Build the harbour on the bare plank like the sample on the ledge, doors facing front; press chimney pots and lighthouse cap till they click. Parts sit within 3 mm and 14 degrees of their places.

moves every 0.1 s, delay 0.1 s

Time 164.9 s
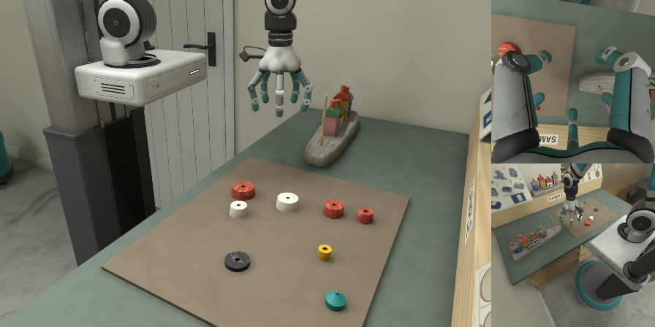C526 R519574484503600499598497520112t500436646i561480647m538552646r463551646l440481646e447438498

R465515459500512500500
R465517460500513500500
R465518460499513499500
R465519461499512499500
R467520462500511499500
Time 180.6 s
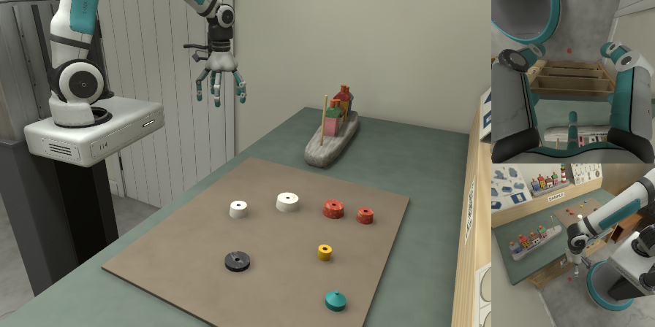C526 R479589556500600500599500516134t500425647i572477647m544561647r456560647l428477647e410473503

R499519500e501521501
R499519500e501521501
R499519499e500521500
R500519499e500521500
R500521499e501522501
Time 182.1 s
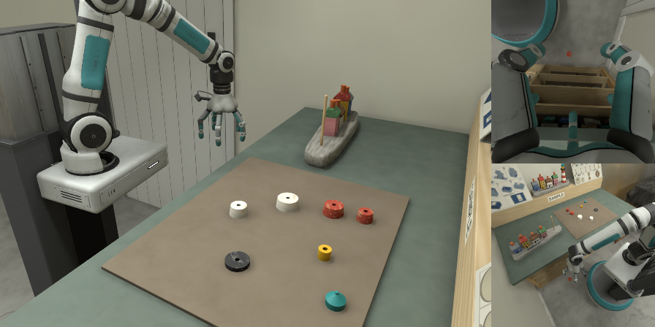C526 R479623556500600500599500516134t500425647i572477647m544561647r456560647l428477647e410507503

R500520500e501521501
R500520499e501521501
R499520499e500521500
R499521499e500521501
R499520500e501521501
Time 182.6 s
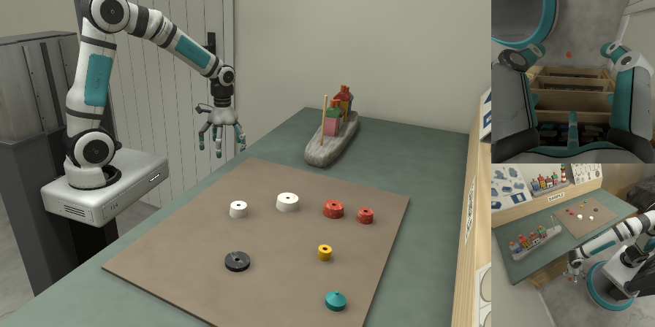C526 R479633556500600500599500516134t500425647i572477647m544561647r456560647l428477647e410518503

R499519500e500521500
R499519499e500522500
R500520499e501522500
R500520499e501521501
R500517500e500520500
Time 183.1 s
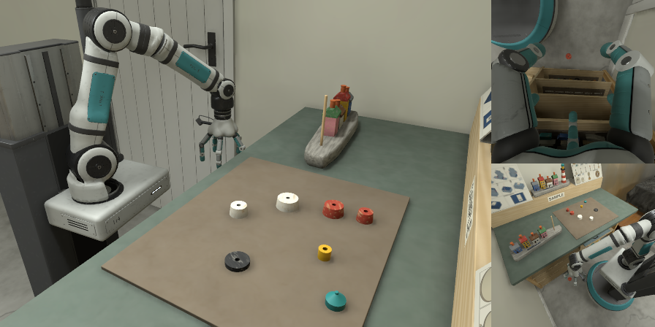C526 R479645556500600500599500516134t500425647i572477647m544561647r456560647l428477647e410529503

R499514500e498520499
R499510499e499516499
R499507499e500510500
R500504500
R500502500
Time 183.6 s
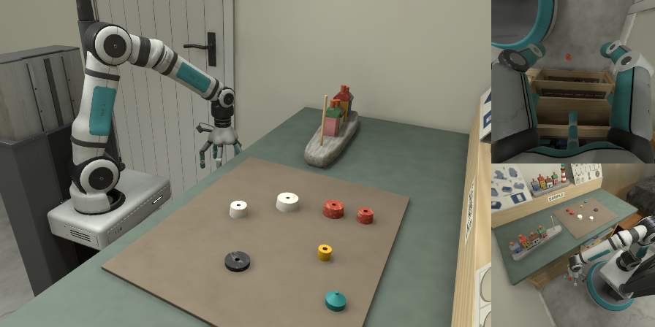C526 R479651556500600500599500516134t500425647i572477647m544561647r456560647l428477647e409538502

hold
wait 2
R499502499e500503500
R499507499e500508500
R499512499e501514501
R500517500e501518501
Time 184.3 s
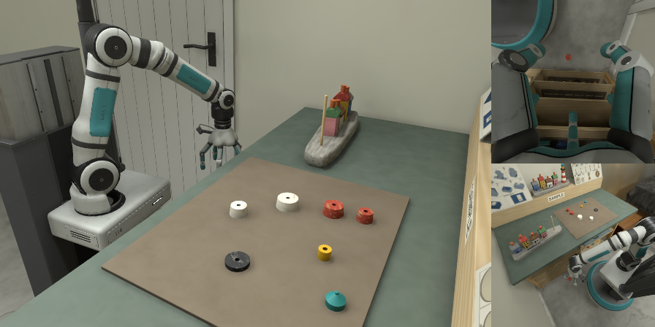C526 R479653556500600500599500516134t500425647i572477647m544561647r456560647l428477647e409540502

R500522500e502521502
R500527500e503522502
R499524499e502522502
R499521499e500521500
R499519499e500521500
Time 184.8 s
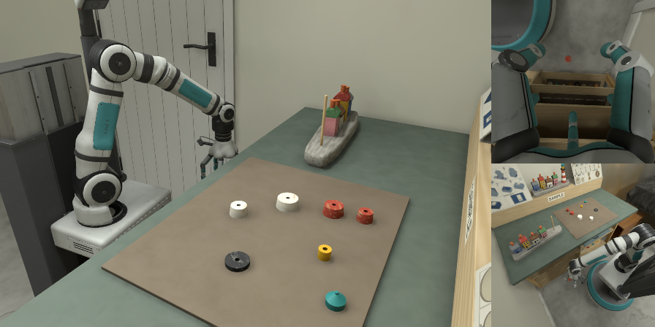C526 R479665557500600500599500516134t500425647i572477647m544561647r456560647l428477647e410550503

R500520499e501521501
R500519500e501521501
R500520500e501521501
R499521500e501521501
R499520499e500521500
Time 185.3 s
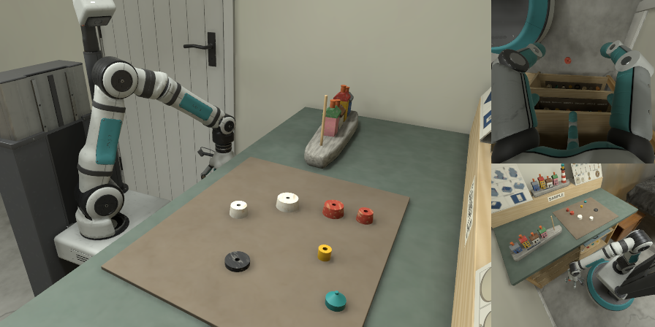C526 R479676557500600500599500516134t500425647i572477647m544561647r456560647l428477647e410561503

R499519499e500521500
R500520499e501521500
R500520500e501521501
R500519500e500521500
R499519500e500521500
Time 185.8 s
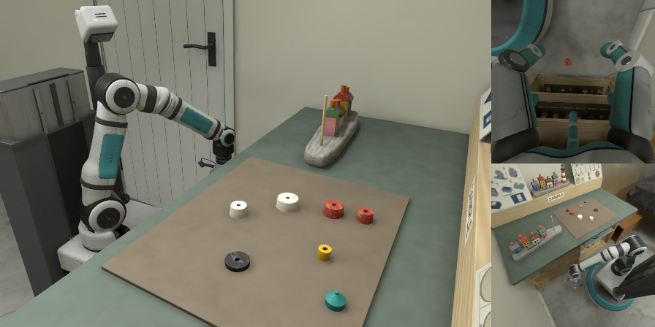C526 R479688556500600500599500516134t500425647i572477647m544561647r456560647l428477647e410572503

R499520499e501521501
R500520499e501521501
R500520499e501521500
R500517500e499521500
R499512500e498518499
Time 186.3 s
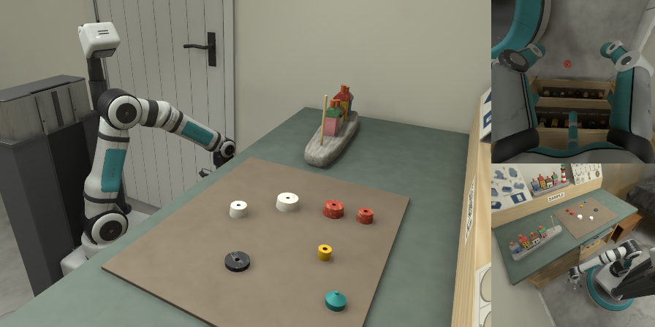C526 R479698556500600500599500516134t500425647i572477647m544561647r456560647l428477647e410583503

R499505500e498511499
R500501500
hold
hold
hold
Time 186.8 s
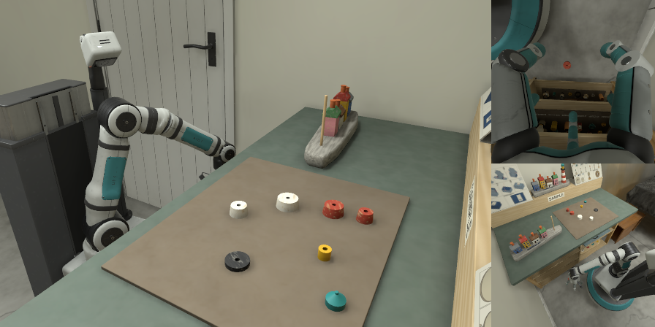C526 R479702557500600500599500516134t500425647i572477647m544561647r456560647l428477647e409588502

R500508499t500503500m499499500
R500518499t500506500i496501500m497496500r502497500l503501500
R501529498t500509500i493502500m495493500r504494500l507502500
R502537497t500510500i491503500m494492500r506492500l510503500
R504545495i490503500m494491500r506492500l510503500
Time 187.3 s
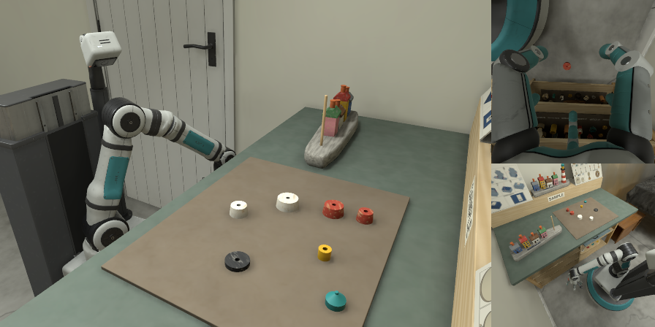C526 R480709556500600500599500516125t500431647i568478647m542557647r458558647l431478647e412589505

R507549493t500505500i490503500m493491500r506492500l510503500
R510550490t500504500i490504500m493491500r506491500l510503500
R512550487t500505500i490504500m493491500r507491500l510504500
R515549485t500506500i489504500m493491500r507491500l511504500
R517547484t500507500i494502500m497496500r503496500l510503500
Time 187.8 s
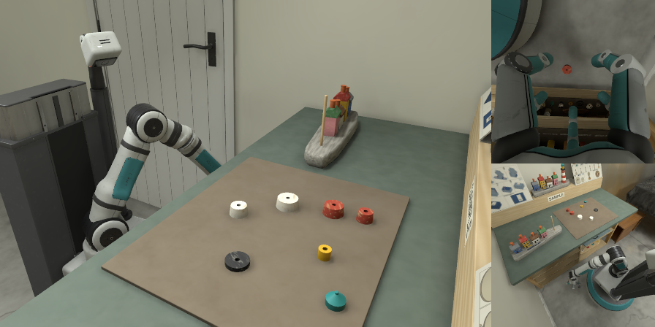C526 R484735552500600500599500516097t500440647i553483647m532544647r467545647l447483647e427597513

R518546482t500508500i495501500m497496500r503496500l505501500
R520545481t500505500i496501500r502497500l503501500
R520545480t500505500m499498500
R521544480t500502499i498501499r502498499l503501499
R520544480500501499500t500505499i493502498m496494499r505494498l507502498
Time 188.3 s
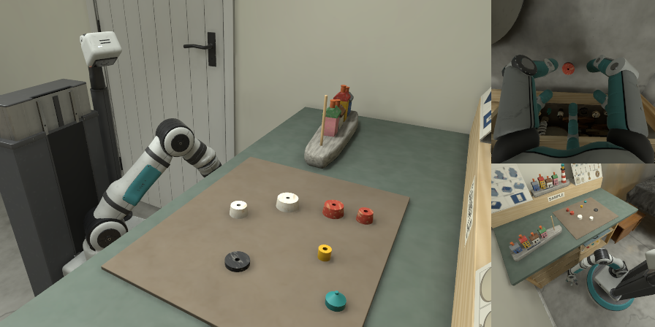C526 R494760543499600500599501516080t500450647i545485647m527538647r472538647l455485647e446611517

R519545481t500502500i499500500m500499500r500499500l500500499
R517547483i499500500m499499500r501499500l501500500
R515548485t500501501i503499501m502502501r498502501l497499501
R512547489t500501500m501502500r499502500
R509544492
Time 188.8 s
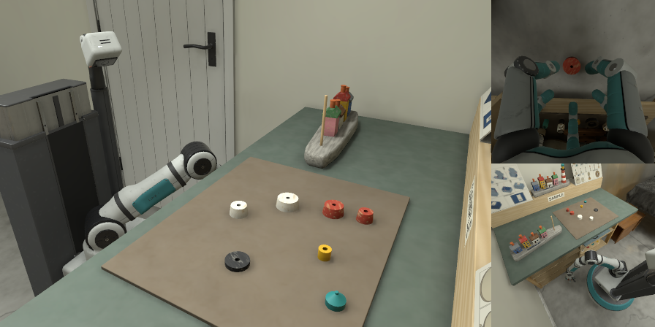C526 R503783534499600500599501516074t500453647i542486646m526535647r474535646l458486646e462631516

R506537495
R503529497
R501519498
R500511499
R500506500
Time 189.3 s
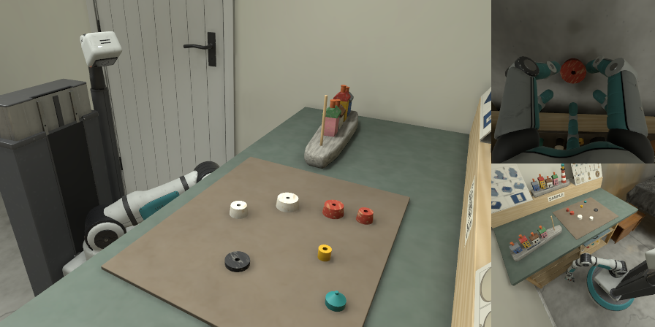C526 R507804530500600500599500516076t500454647i544486647m527537647r473537647l457486647e470647517

R500503500
R500501500
R500500500
hold
hold
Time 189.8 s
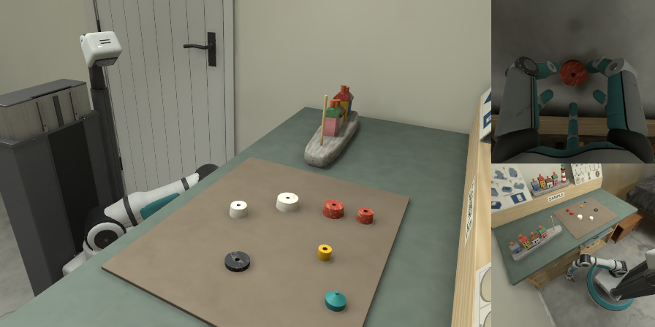C526 R507806530500600500599500516076t500454647i544486647m527537647r473537647l457486647e470649517

hold
hold
hold
R500499501
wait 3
R506499493
R513499487
R516499485
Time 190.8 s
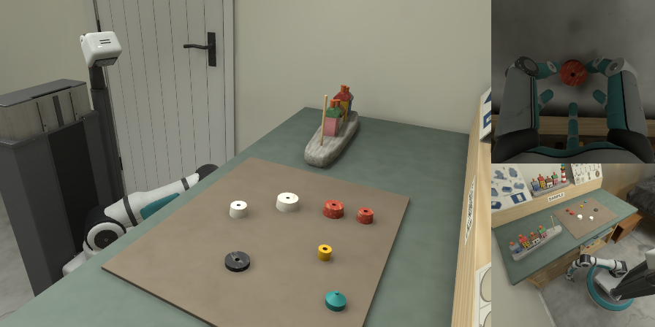C526 R508806530500600500599500516076t500454647i544486647m527537647r473537647l457486647e471649516

R516500486
R516500485
R516500485
R516499485
R515500485
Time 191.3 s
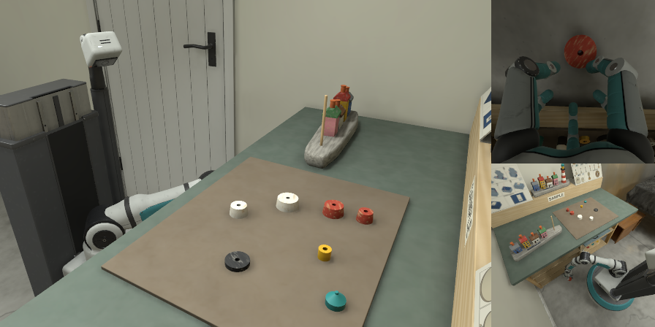C526 R516806522500600500599500516076t500454647i544486647m527537647r473537647l457486647e473652510

R516500485
R516500485
R516499485500501500500
R500499500500500500500
hold
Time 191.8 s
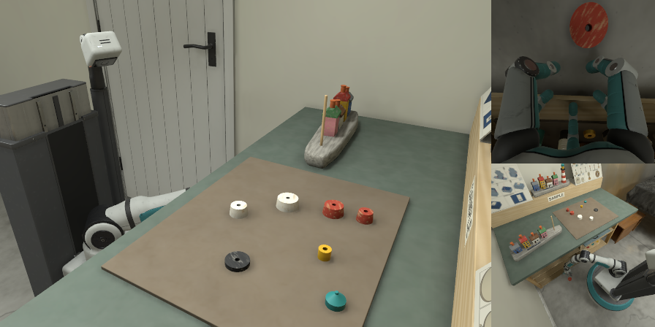C526 R523807516500600500599500516076t500454647i544486647m527537647r473537646l457486647e475655506

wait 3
R492500507
R484500515r499500501
R475501523
R473502525
R474501524
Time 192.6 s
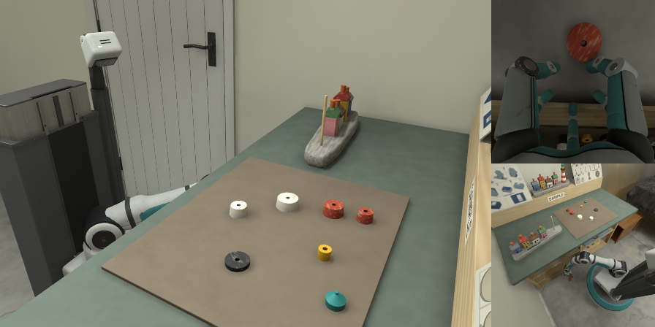C526 R518807520500600500599500516076t500454647i544486647m527537647r473538647l457486647e474653510

R477500521
R483500515r500500499
R490500509
R496499504
R499499502
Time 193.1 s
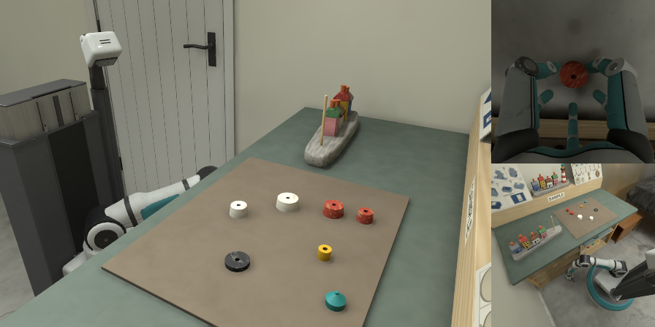C526 R507808531500600500599500516076t500454647i544486647m527537647r473537647l457486647e471651517

hold
R500499500500500499500
hold
hold
hold
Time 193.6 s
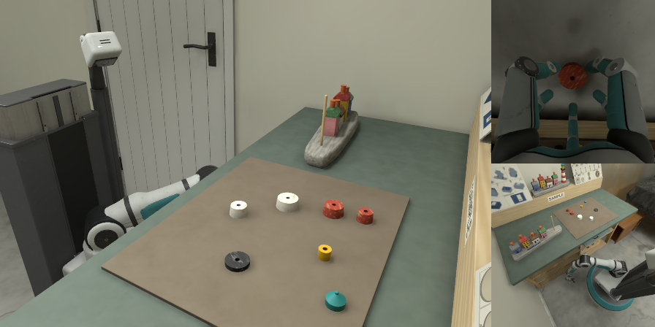C526 R506808531500600500599499516076t500454647i544486647m527537647r473537646l457486647e470651518

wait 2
R499503500
R499508500
R499513500
R500515500500500501500
R500514500
R500512499t500502500i498501500m499498500r501499500l502501500
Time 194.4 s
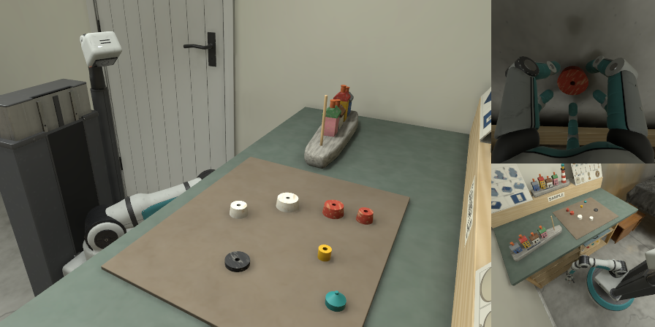C526 R506812531500600500599500516076t500454647i544486647m527537647r473537646l457486647e472656518

R500509499t500505500i495502500m497496500r503497500l505502500
R500506500i495502500m497496500
Rt500505500i495502500m497496500r503496500l505502500
Rt500505500i495502500m497496500r502496500l505502500
Rt500505500i495502500m497496500r502496500l505502500
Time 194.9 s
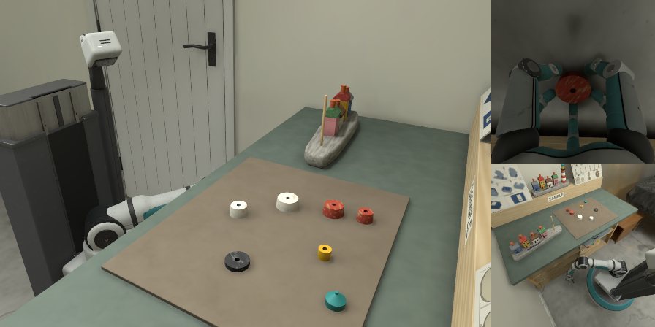C526 R506818531499600500599501516067t500460647i539488647m524533647r475534646l462488647e472660518

Rt500505500i494502500m497496500r502497500l505501500
Rt500505500i494501500m497496500r503497500l505501500
Rt500505500i494501500m497496500r503497500l505501500
Rt500505500i499500500m497496500r503497501l501500500
Rt500500499i500500499m497496500r502497500
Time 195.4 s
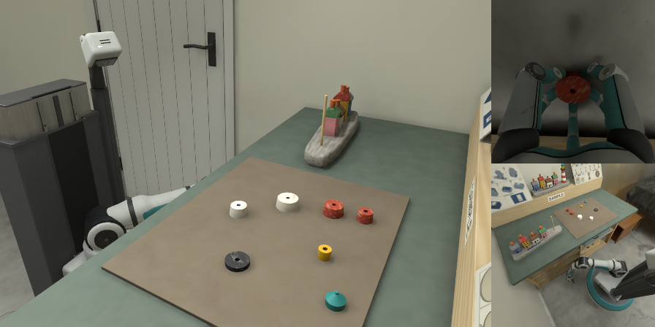C526 R506818531499600500599501516052t500467647i532490647m520527647r479529646l467489647e472660518

Rt500501499i496501498m499498499r501499499l503501498
Rt500505498i490503497m497495497r503496498l509503497
Rt500509497i486504495m494492495r506492496l513504495
Rt500510497i485504495m492490495r507490496l515504495
R500497500
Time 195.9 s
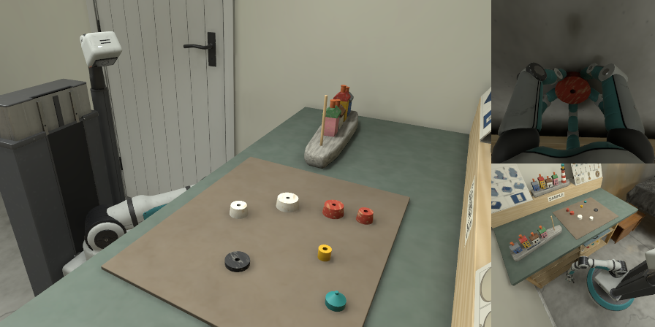C526 R506818531499600500599501516049t500469646i531490647m519526646r480528646l468490647e472660518

R500490500m493490496
R499480500l514503495
R498468501
R497459503
R494451505
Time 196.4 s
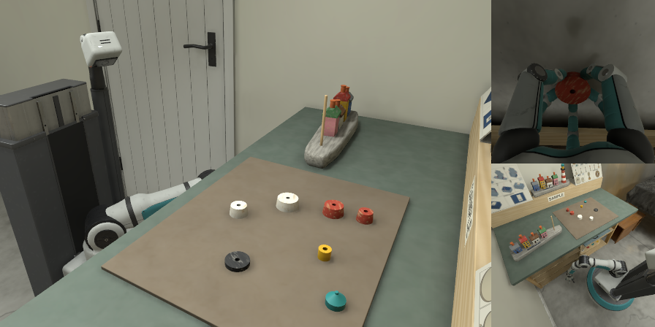C526 R506810531500600500599500516048t500469646i531490647m518526646r480527646l468490647e471653518

R490446507
R487445509
R484447510
R482448513
R479449515
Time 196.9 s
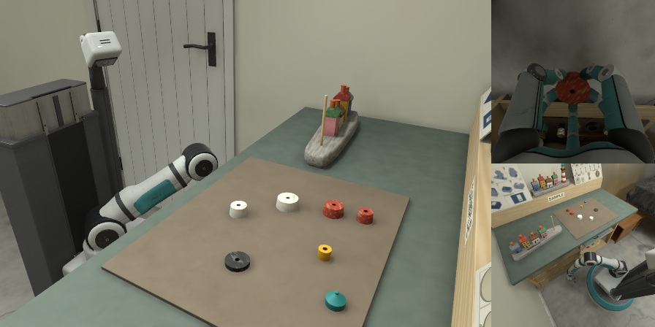C526 R500783535500600500599500516048t500469646i531490647m518526646r480527646l468490647e460628518

R478450515
R478450515
R478450516
R479449515r508491496l514502495
R481448513
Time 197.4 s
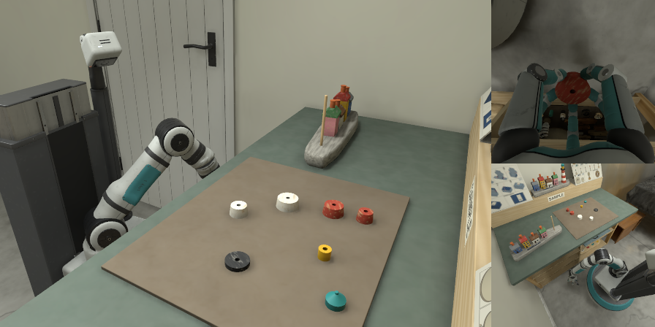C526 R489757543500600500599500516048t500469646i531490647m518526646r480527646l468490647e442607517

R483448512
R485447511
R488446509
R491448506
R494453504
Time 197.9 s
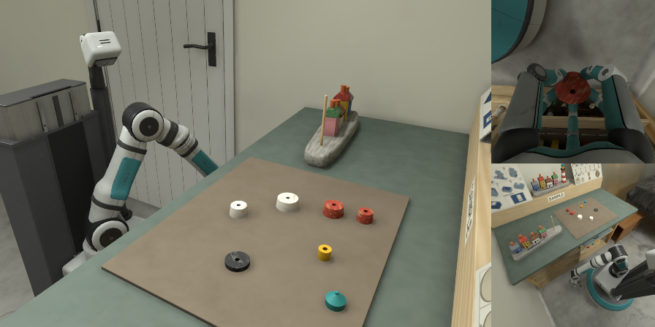C526 R480729549500600500599500516048t500469646i531490647m518526646r480527646l468490647e421593509

R497462502
R499471501
R499482500
R499491500
R500495500
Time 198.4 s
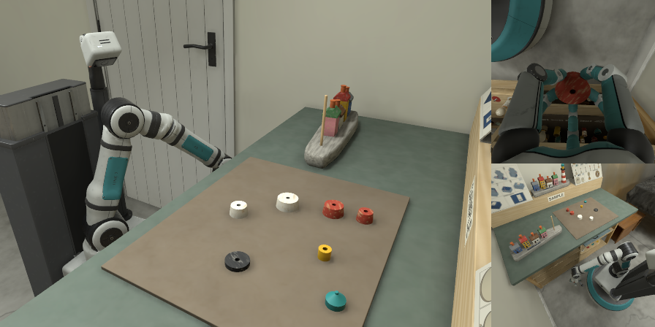C526 R478711551500600500599500516048t500469646i531490647m518526646r480527646l468490647e411589503

R500495500
hold
hold
hold
hold
R500499499
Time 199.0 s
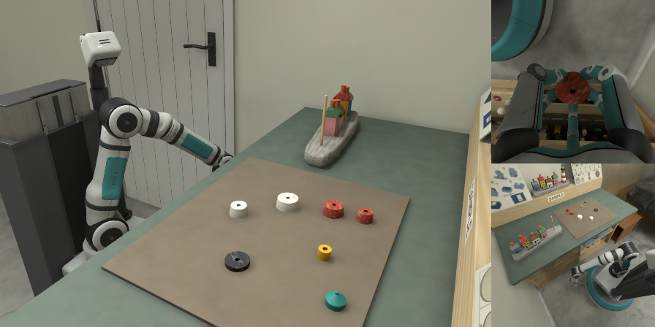C526 R478709551500600500599500516048t500469646i531490647m518526646r480527646l468490647e410589502

R500497499
R500495499e500495500
R500491500e500491500
R500488500i486503495l515501495e501487501
R499485500e500485500
R499482500e500482500
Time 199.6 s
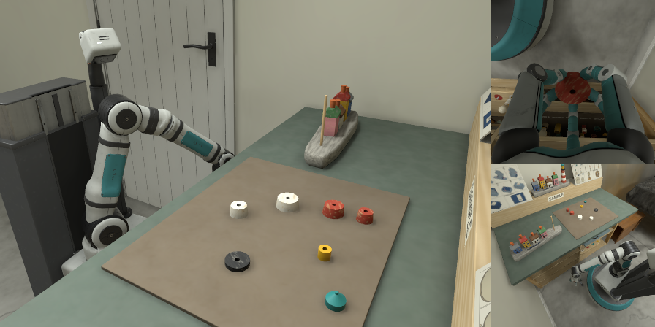C526 R478706551500600500599500516048t500469646i531490647m518526646r480527646l468490647e410585502

R499479500e500480500
R500476499e499478499
R500473499e498478498
R500474500e498479499
R500477500e500480500
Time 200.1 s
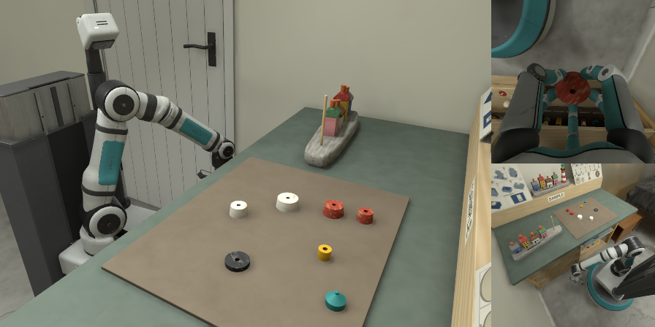C526 R478694550500600500599500516048t500469647i531490647m518525646r480527646l469490647e409575502

R500480500e501480500
R500480500e500480500
R499481500e500480500
R499479499e500480500
R500479499e500479500
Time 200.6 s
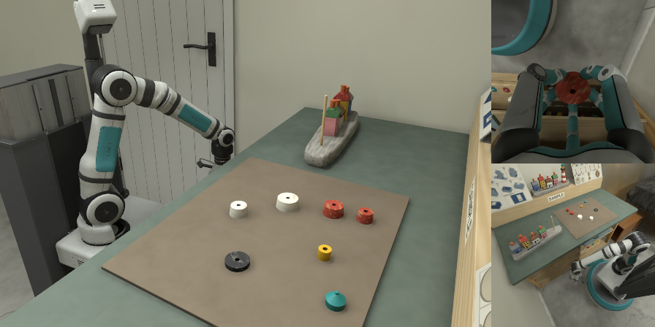C526 R478683551500600500599500516048t500469647i531490647m518525646r480527646l469490647e409564501

R500478500e500479500
R500479500e501479501
R500478500e500479500
R500479499e500479500
R499479499e500479500
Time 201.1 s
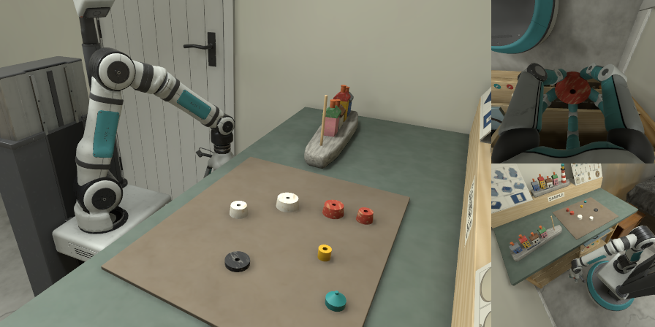C526 R478672551500600500599500516048t500469647i531490647m518525646r480527646l469490647e409553501

R499479499e501479500
R500478500e500479500
R500480500e501480501
R499480500e501480501
R499478499e500479500
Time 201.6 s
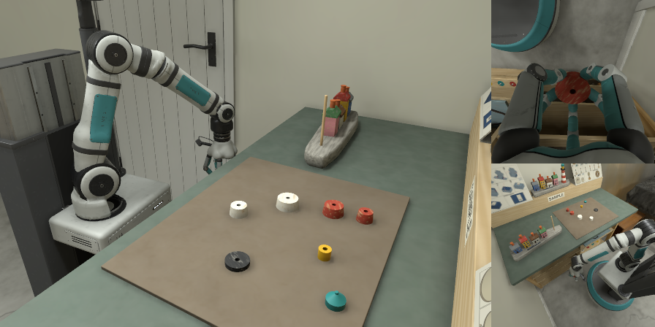C526 R478661551500600500599500516048t500469647i531490647m518525646r480527646l469490647e409542501

R500477499e500479500
R500478499e500479500
R499479500e500479501
R499478500e500479500
R500478500e500479500
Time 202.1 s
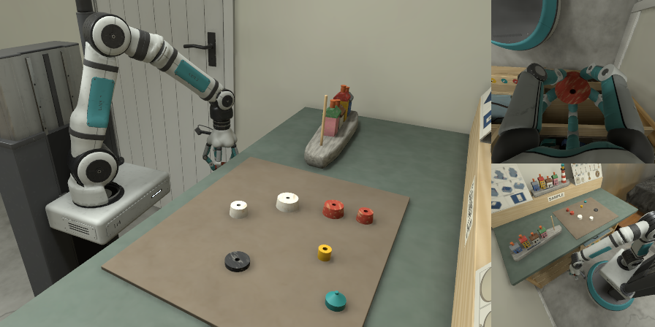C526 R478650551500600500599500516048t500469647i531490647m518525646r480527646l469490647e409531501

R500479499e501480500
R499480499e501480501
R499479499e500479500
R500478500e500479500
R500479500e501480501
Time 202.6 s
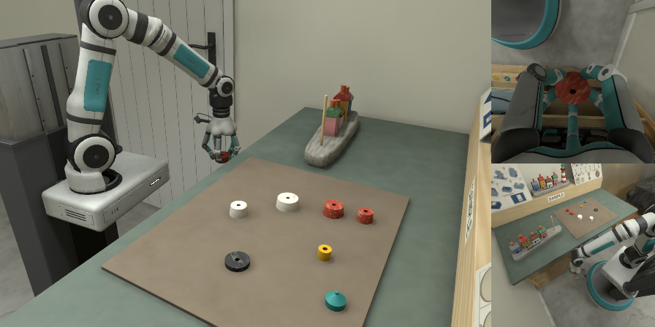C526 R478639551500600500599500516048t500469647i531490647m518525646r480527646l469490647e409520501

R499479500e501480501
R499479499e500479500
R499478499t500510496i486502495m494490496r509492496l514501495e500479500
R500478499e500479500
R500478500e500479500
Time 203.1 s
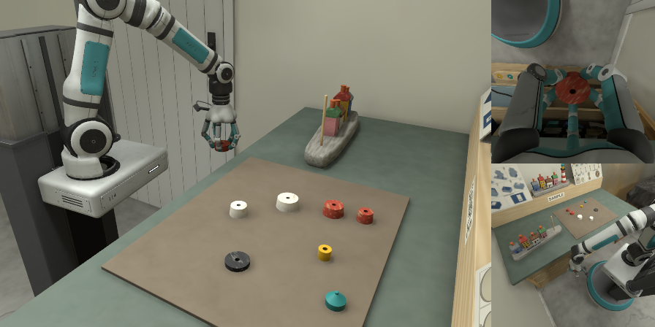C526 R478628551500600500599500516048t500469647i531490647m518525646r480527646l469490647e409509501

R500479500e501480501
R499480499e501480501
R499480499e500479500
R499479499e500479500
R500480500e501480501
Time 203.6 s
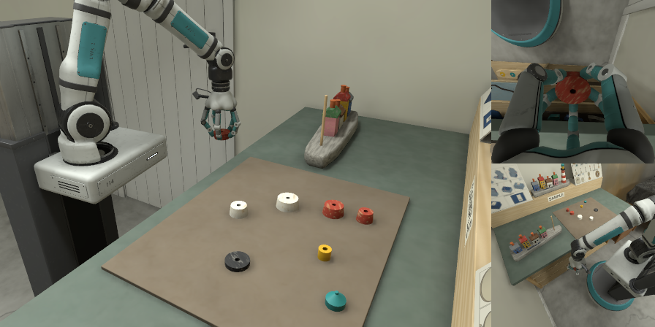C526 R478617551500600500599500516048t500469647i531489647m519525646r481527646l469490647e409498501

R500483500e502481502
R499487499e503483502
R499491499i486504495m493491496r507491496l515500495e502488501
R499494499e501494501
hold
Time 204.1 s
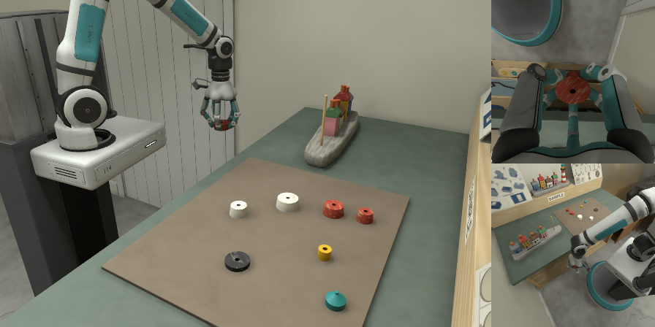C526 R478610551500600500599500516048t500469647i531490647m519525646r481527646l469490647e410489502

hold
hold
R499497499
R499493499e500495500
R500487499e500488500
R500482500e501482501
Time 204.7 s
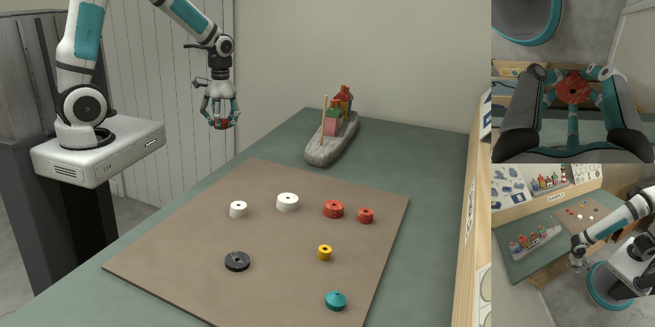C526 R478608551499600500599501516048t500469647i531490647m519525646r480527646l469490647e410488502

R499478500e500479500
R499474500e498478499
R499474499e498479499
R500476499e499479499
R500478499e500479500
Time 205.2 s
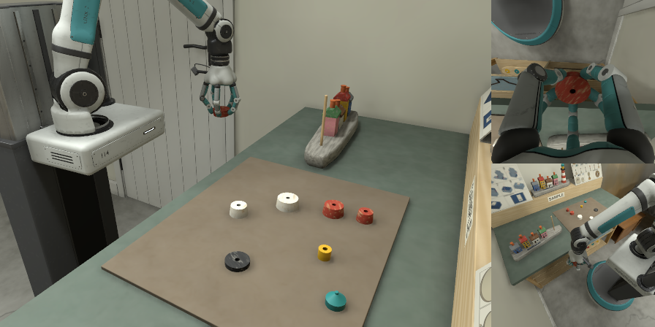C526 R478597551500600500599500516048t500469647i531490647m519525646r480527646l469490647e409477501

R500478499e500479500
R499478500e500479500
R499479500e500479501
R499478499e500479500
R499479499e501479501
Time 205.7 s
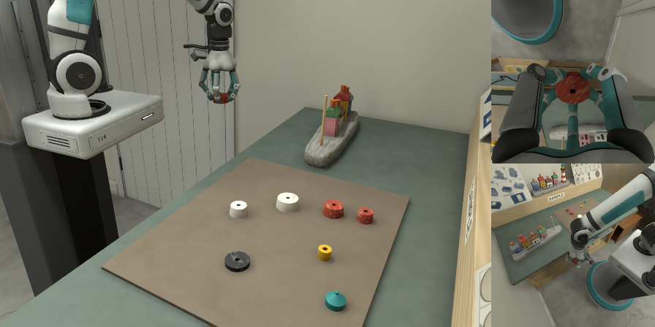C526 R478585551500600500599500516048t500469647i531490647m519525646r480527646l469490647e409466501

R500479499e501479501
R500479499e501479501
R499478499e500479500
R499478500e500479500
R499478500e500479500
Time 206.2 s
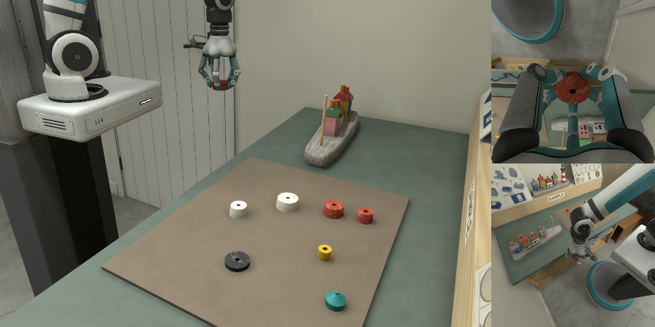C526 R478574551500600500599500516048t500469647i531490647m519525646r480527646l469490647e409455501

R499479499e501479501
R499478499e500479500
R500479499e501480500
R500481499e501480501
R499485499e503480503
